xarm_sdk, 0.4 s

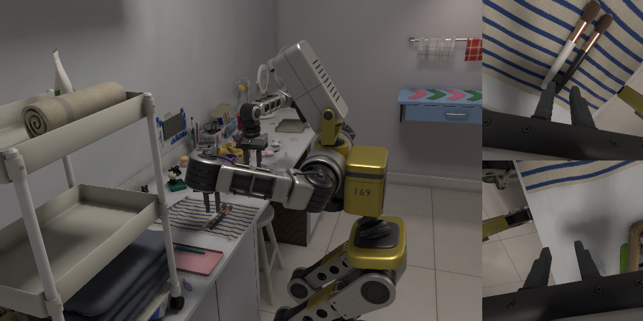R 354 -143 883, 0 0 -100, 100 -1 0, 36. L 411 108 824, 0 -1 -100, -96 -27 0, 23. Base. Camera -159 1219 1492, 35 -86 -37, -93 -36 -6
right.set_servo_cartesian([353.6, -142.6, 883.2, -179.8, 0.0, 89.4])
right.set_gripper_position(278)
left.set_servo_cartesian([410.6, 107.5, 823.6, 179.9, -0.3, -74.4])
left.set_gripper_position(176)
base.move(0.0, 0.0, 0.0)

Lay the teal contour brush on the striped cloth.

right.set_servo_cartesian([353.5, -142.6, 883.0, -179.8, 0.0, 89.5])
left.set_servo_cartesian([418.7, 147.9, 830.6, 180.1, 0.0, -57.9])
left.set_gripper_position(211)
base.move(-0.1, 0.0, 0.0)
